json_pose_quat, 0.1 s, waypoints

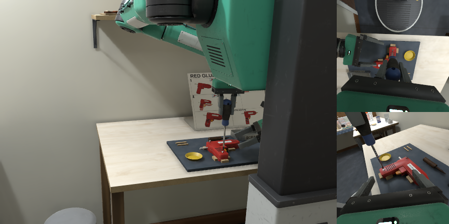R 410 -141 84, 30 83 -47, 94 -34 0, 110. L 394 -67 211, 0 1 -100, 14 99 1, 32. Base. Camera -686 461 562, 92 -26 -29, -27 -96 1
{"right": {"position": [0.410, -0.141, 0.084], "rotation": [0.296, -0.703, -0.491, -0.422], "gripper": 0.110}, "left": {"position": [0.394, -0.067, 0.211], "rotation": [0.001, 0.069, 0.998, 0.006], "gripper": 0.032}, "base": [0.000, 0.000, 0.000]}

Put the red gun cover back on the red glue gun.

{"right": {"rotation": [0.294, -0.702, -0.494, -0.420]}, "left": {"position": [0.395, -0.067, 0.211], "rotation": [-0.001, -0.267, 0.964, 0.000], "gripper": 0.000}}
